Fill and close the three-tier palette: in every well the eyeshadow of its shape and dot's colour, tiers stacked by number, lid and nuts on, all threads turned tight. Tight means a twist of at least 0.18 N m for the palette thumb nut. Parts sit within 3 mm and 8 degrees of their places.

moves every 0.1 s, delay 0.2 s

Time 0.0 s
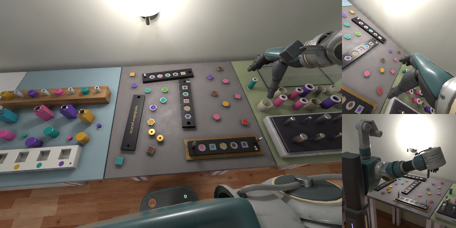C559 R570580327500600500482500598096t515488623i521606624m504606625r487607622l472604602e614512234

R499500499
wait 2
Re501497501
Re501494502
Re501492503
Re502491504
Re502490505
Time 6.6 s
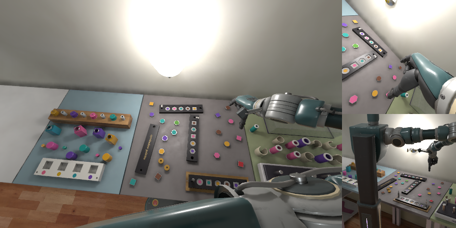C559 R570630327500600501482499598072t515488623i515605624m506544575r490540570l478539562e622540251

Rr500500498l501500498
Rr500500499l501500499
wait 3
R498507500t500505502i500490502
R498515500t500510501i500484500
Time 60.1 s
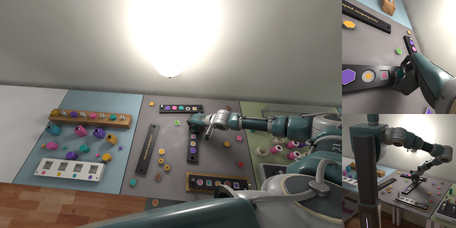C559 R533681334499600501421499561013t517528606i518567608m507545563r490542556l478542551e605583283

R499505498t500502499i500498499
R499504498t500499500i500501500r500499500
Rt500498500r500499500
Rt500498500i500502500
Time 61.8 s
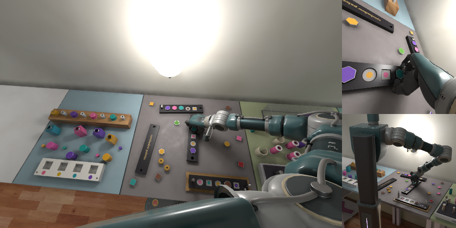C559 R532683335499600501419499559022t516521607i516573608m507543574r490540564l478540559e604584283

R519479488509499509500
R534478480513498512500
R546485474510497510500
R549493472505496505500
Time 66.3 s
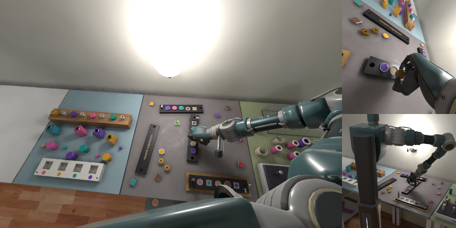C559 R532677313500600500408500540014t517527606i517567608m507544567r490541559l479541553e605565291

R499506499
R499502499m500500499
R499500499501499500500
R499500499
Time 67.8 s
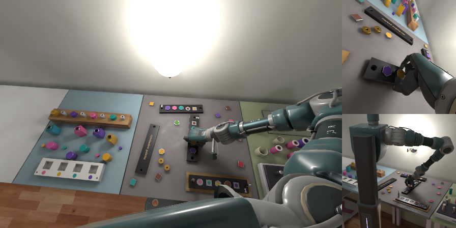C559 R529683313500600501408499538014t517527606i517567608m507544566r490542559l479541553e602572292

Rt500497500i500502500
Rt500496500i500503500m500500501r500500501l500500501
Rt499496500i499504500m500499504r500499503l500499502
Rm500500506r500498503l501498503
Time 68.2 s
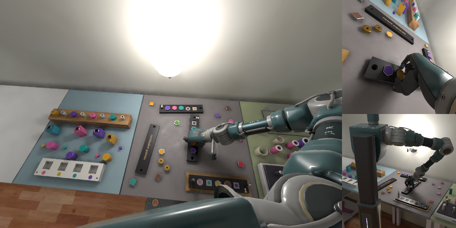C559 R529684313500600501408499538017t517524606i517569608m507544566r490542559l479541553e602573292

Rt500499500m500500506r500498503l501498503
Rm500500504r500499503l501499503
Rm500500503l500500502
Rr500500502
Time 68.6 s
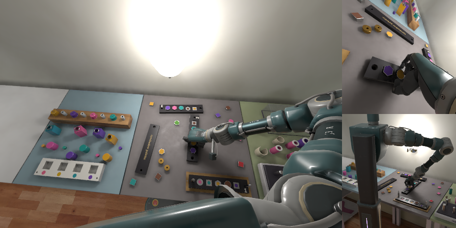C559 R529684313500600501408499538022t516521606i516573608m507544572r490540563l479539557e602573292

Rl500500501
Rr500501502l500500501
hold
R499498499
R499493499500501500500
R496487498500502500500
R483484495500505500500
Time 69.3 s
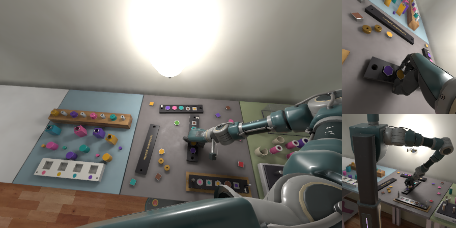C559 R529683313499600501408499538022t517521606i516573608m507544574r490540566l478539559e602572292

R468484491500508500500
R455489488500511500500
R449495487500513499500
R446498486500514500500
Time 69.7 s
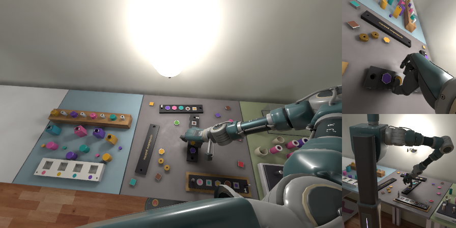C559 R521677311499600501411499546022t517521606i516573608m507544574r490540566l478539559e599572296

R447499486500514500500e466532515
R449502486500513500500e462533514
R452505487501513500500e460533511
R465510490501512500500
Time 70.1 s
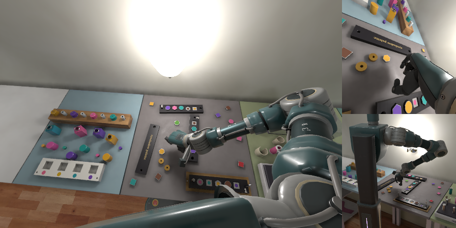C559 R500677306500600500422500562022t517521606i516573608m507544574r490540566l478539559e585585302

R479513494501511500500
R492512497500507500500
R497507498500503500500
R499503499
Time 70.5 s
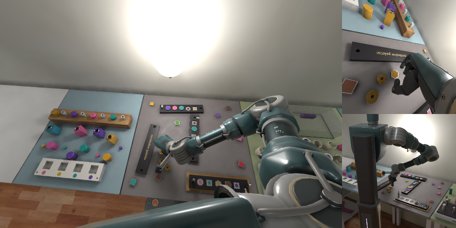C559 R488681302500600500433500574022t517521606i516573608m507544574r490540566l478539559e576596302

hold
hold
hold
hold
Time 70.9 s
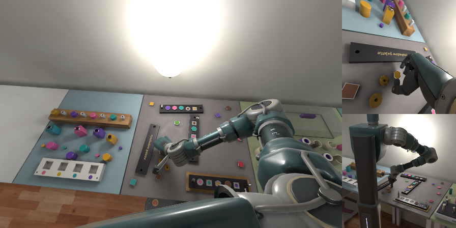C559 R487682302500600500434500575022t517521606i516573608m507544574r490540566l478539559e575597302

R500502501
R500505502500501500500
R499509501
R499511500t500503500i500497500
R499511499t501508500i501491500
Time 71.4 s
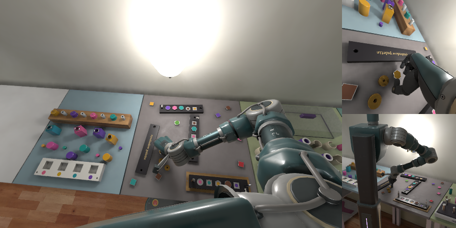C559 R487684303500600500434500576022t517521606i516573608m507544574r490540566l478539559e575597301

R499508499t501509500i501493500
Rt500502499i500498499m500500499r500500499
Rt500503499i501498498m500500497r500500497l501501498
Rt500503498i501496497
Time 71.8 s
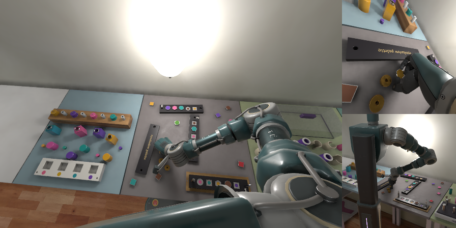C559 R487688303500600500434500576013t517527606i517567608m507544574r490540566l478539559e574599300

R500500499m500500497r500500497l501501497
Rt500505499i500494499m500500497r500500497
Rm500500497l500500498
R499499499i501494499m500500497r500500497l500500498
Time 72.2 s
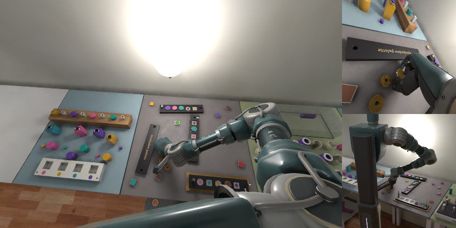C559 R487688303500600500434500576013t517527606i517567607m507544570r490540563l479540556e574599300

R499493499t501506498i501494498m500500497l500500498e501495504
R501486499t501507498m500500497r500500497l500501498e504491505
R508475497501501500500e513485503
R517470492500502500500m500500497r500501497l500501498
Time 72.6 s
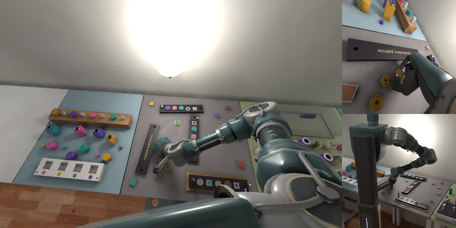C559 R487685303500600500434500576013t517527606i517566608m507544566r490540560l479540554e575597302

R530474486500503500500
R542485481500504500500
R548494479500505500500m500501499r500501499l500501499e543486474
R549499478500505500500e541484472
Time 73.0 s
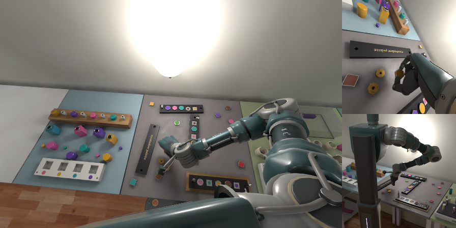C559 R499675299499600501438499578012t518528607i517566608m507544564r490541557l478541552e587591297

R549500479500505500500e539482469
R549500479500505499500r499501499
R549500479500505499500
R549500478500505500500
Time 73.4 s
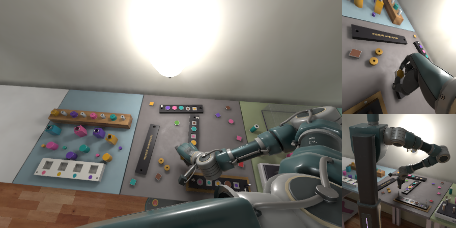C559 R519675291500600501444499583013t518528607i517566608m507545563r490542556l478542551e603585285

R550500479500505500500
R549500478500505500500
R548500477500505500500
R545500474500505499500
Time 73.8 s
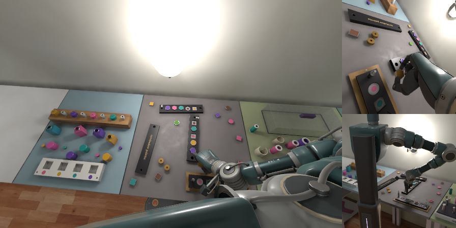C559 R540675283499600501450499586013t518528607i517566608m507545563r490543556l478542551e615574269

R534501467500505499500
R521503461500505500500
R509509469500504500500
R502515482
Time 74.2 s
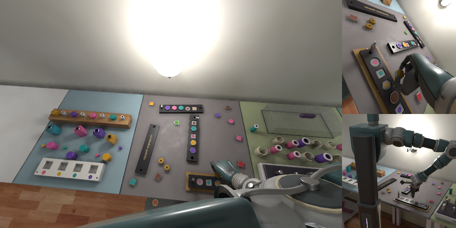C559 R554676270500600501456499590013t518528607i517566608m507545563r490543556l478542551e620567260

R498514494e497513501
R498508498
R499503500
hold
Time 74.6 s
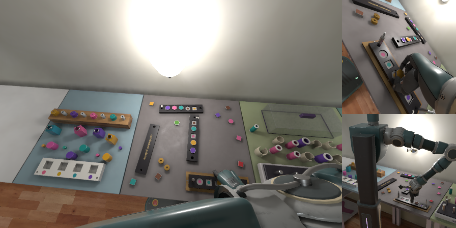C559 R555680265500600501457499590013t518528607i517566608m507545563r490543556l478542551e619572260

hold
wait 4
R498502499500499500500
R497504499500497500500
R497506499
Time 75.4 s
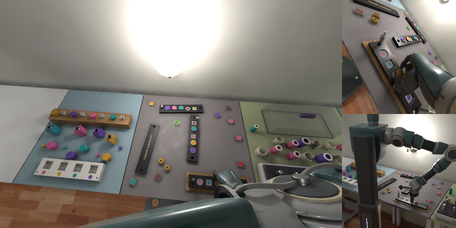C559 R555681265500600501457499590013t518528607i517566608m507545563r490543556l478542551e619573261

R498506500t500505498i501495498
R499506500t500502499i500498499
R499504500t500499500i500501500
Rt500498500
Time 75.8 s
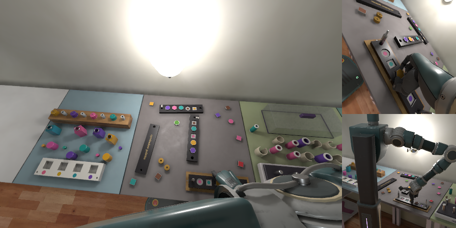C559 R554683265500600501455499589013t518528607i517566608m507545563r490543556l478542551e618575261

Rt500498500i500502500
Rt500497500i500503500
Rt499495500i499505500m500500502r500499501l500499501
Rt499496500m500499506r501497503l500500503
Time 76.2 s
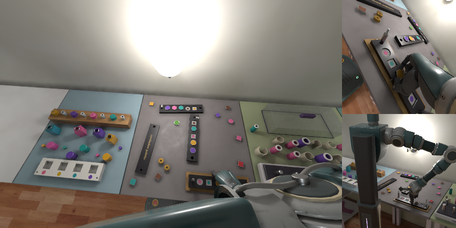C559 R554684265500600501455499589016t517526607i517568608m507545563r490543556l478542551e618575262

Rr500498506l500499504
Rm500500506l501497504
Rm500500506r500500503l501498505
Rr500500502l500500503
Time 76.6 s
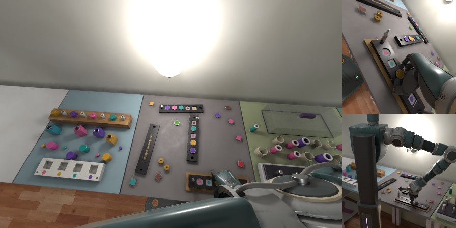C559 R554684265500600501455499589022t517521607i516573608m507544568r490540559l478541553e618575262

Rr500500502l500501503
Rr500500502l501500502
Rr500500502l501500501
Rr500500502l501499501
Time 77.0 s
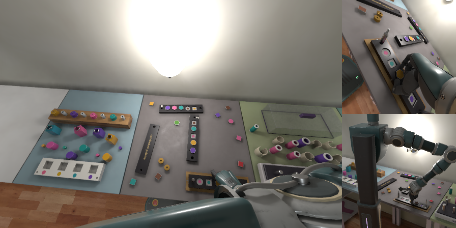C559 R554684265500600501455499589022t516521606i516573608m507544574r490540564l479540559e618575262

R500493500500499500500r500500502
R501486503499499499500
R509481515497496497500
R518481528494493495500
R525485539494488495500
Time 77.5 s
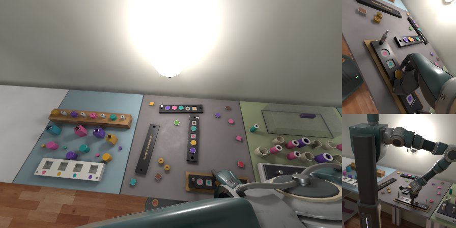C559 R555680266501600500454500589022t516521606i516573608m507544574r490540566l479539560e620569260

R528492543495485496500
R530497546497484499500
R530499545498484501500
R527499540499485502500
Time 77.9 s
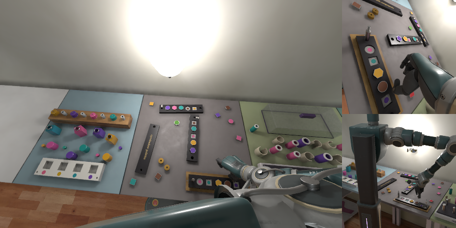C559 R566676282508599493439510579022t516521606i516573608m507544574r490540566l479539560e623557255

R523499535501487503500
R521500533502487504500
R525500537502486504500
R528501542502484504500
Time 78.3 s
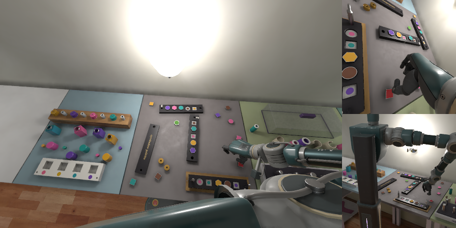C559 R577676298506600495424508565022t516521606i516573608m507544574r490540566l479539560e622556256

R530503544503483504500e494521515
R527506540503484503500
R520512527502487502500
R511513517502491501500
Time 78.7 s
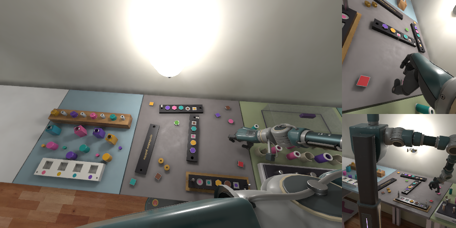C559 R587676313501600499413502549022t516521606i516573608m507544574r490540566l479539560e621561260

R504512506501495501500
R501506501500498500500
R499502499
hold
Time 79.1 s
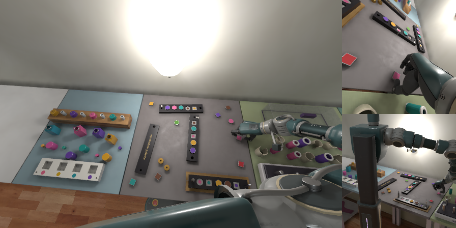C559 R594681322499600501407498536022t516521606i516573608m507544574r490540566l479539560e618569266

hold
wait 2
R500502499
R500505500500501500500
R499509500
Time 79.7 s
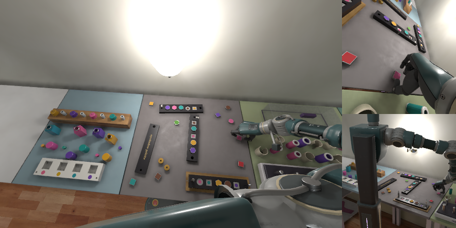C559 R594682322499600501407499536022t516521606i516573608m507544574r490540566l479539560e617570266

R499511500t500503500i500497500
R499511499t501509500i501491500
R499507499t501510500i501493500
R499503499t500502499i500498499r500500499l500500499
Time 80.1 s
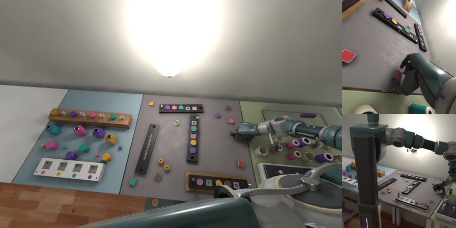C559 R594686322499600501407499536020t516522607i517571608m507544574r490540566l479539560e616573268

Rt500502498i500498498m500500497r500500497l500500497
Rt500503498i501496497l501500497
Rm500500497r500500497
Rt501505499i501495499m500500497r500500497l501501497
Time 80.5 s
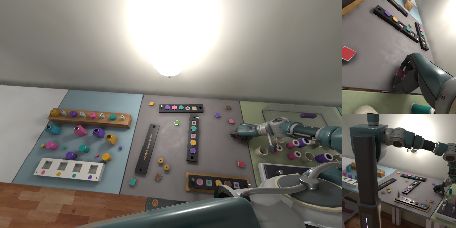C559 R594687322499600501407499536012t517528606i517567607m507544572r490540564l479539558e616574268

Rm500500497
R499498499m500500497r500500497
R499493499t501505498i501494498m500500497r500501497l500500498
R498485499m500500497l500500498
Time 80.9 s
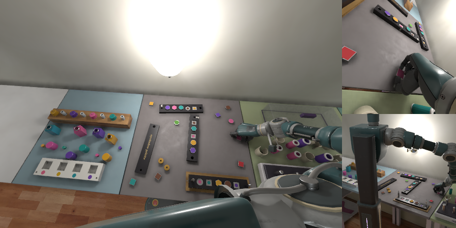C559 R594687322499600501407499536011t517529606i518566607m507544568r490540561l479540555e616574268

R490473499t500506498m500500497r500501497l500500498
R480467499500498500500
R465472501500496500500m500501498r500501498l500501498
R453483501500495500500
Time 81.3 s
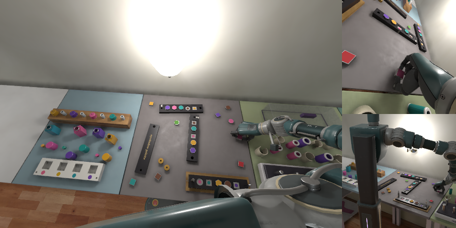C559 R591680322499600501407499536011t518529606i518566607m507544565r490541558l479540553e618567265

R445493502500494500500
R444498501500494500500m500500499r499502499l500501499
R443499501500494500500
R444499501500494500500
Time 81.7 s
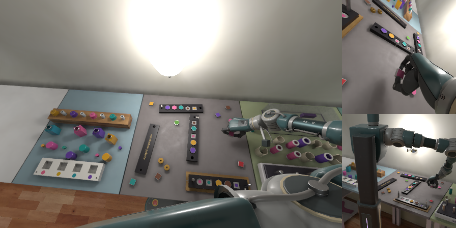C559 R573674323499600501404499529012t517529606i518566607m507545563r490541556l478541551e617567268

R444499501500494500500
R444500501500494500500
R445502501500494500500
R449505500500495500500
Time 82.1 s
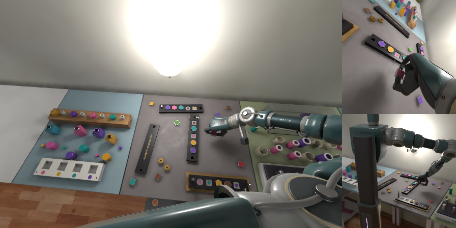C559 R550674323499600500402499521011t517529606i518566607m507545563r490543556l478542550e612572277

R462510499500496500500
R476513499501497500500
R490511499501498500500
R496507499
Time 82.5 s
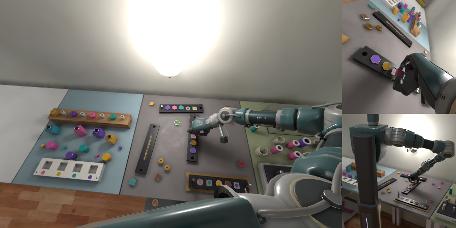C559 R533676324499600500401499514011t517529606i518566607m507545563r490543556l478542550e607576285

hold
hold
hold
hold
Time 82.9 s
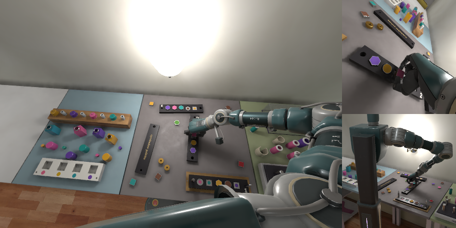C559 R530680324499600501401499513011t517529606i518566607m507545563r490543556l478542550e604578287

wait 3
R499502499
R499504499
R499505499
R499505499t501505499i501495499
R499505499t500502500i500498500
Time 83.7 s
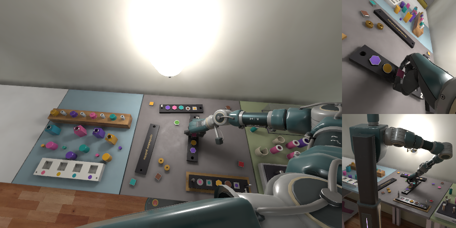C559 R531681324499600501401499513011t517529606i518566607m507545563r490543556l478542550e604579287

R499504499t500499500i500501500
Rt500498500
Rt500498500i500502499
Rt500497500i500503500
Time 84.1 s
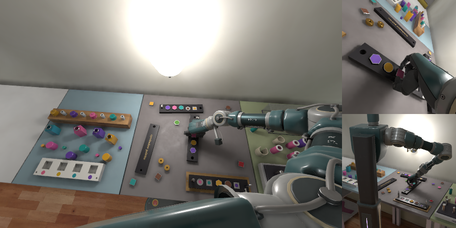C559 R531683324499600501401499513013t517528607i518567608m507545563r490543556l478542550e603581287

Rt499494500i499505500m500500502r500499501l500499501
Rt499495500m500499506r500499502l501497503
Rm500498507r500498506l500499504
Rm500499507r500499504l501499503
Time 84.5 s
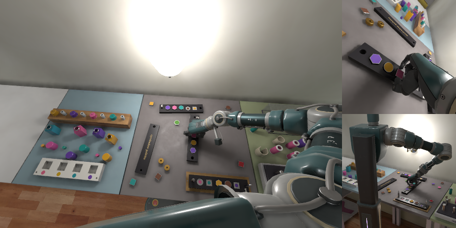C559 R531683324499600501401499513019t517523606i517571608m507545564r490542556l478541551e603581287

Rm499500506r500497504l501500506
Rr500498504
hold
Rm500500501l500500502
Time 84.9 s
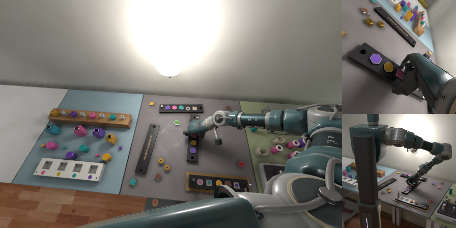C559 R531683324499600501401499513021t516521607i517572608m506543572r490540562l479539557e603581287

Rr500501501
R499498499r500501501
R499492498r500501501
R496485495502501502500r500501501
R487480483509503509500
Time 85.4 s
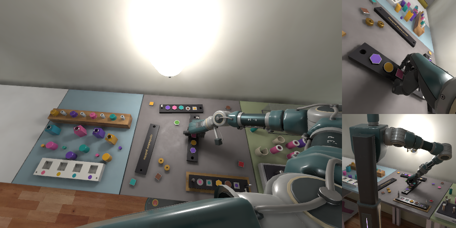C559 R531683324499600501401499513021t516521607i517572608m506543574r490540565l478539560e603580287

R478478471515504516500r500500501
R475482465514506516500
R475489468510507513500
R473494470507507510500
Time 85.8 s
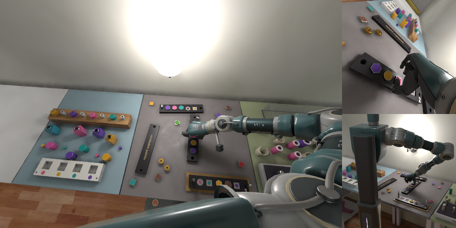C559 R525675317485598515403483515021t516521607i517572608m506543574r490540566l479539560e610579277

R471496469504507507500e499516484
R469497469500508504500e494510501
R466499466496509500500e488510513
R463501464493509496500e481514523
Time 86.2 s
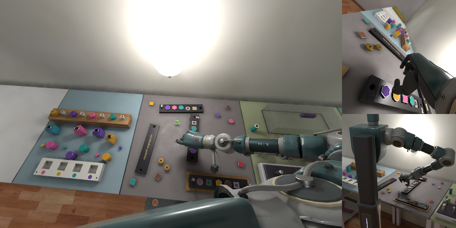C559 R514673306475594525408469523021t516521607i517572608m506543574r490540566l479539560e610586272

R461503460490510493500e473520528
R461505459488510491500e466526528
R462506459488510490500e460532522
R462507460489510490500e456537514
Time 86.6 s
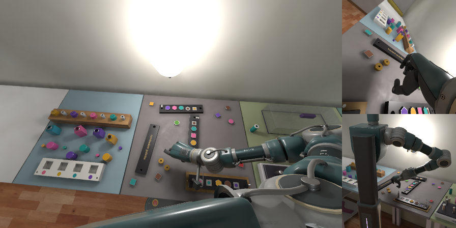C559 R500674290483597516411478539021t516521607i517572608m506543574r490540566l479539560e599594282

R467510464491510491500e457537505
R476514474494508494500e467529499
R486516486496506496500
R494512495
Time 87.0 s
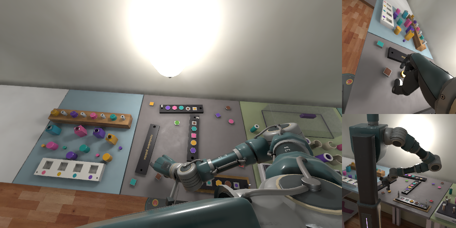C559 R487678274497600503415496553021t516521607i517572608m506543574r490540566l479539560e583609285

R498506499
R500502499
hold
hold
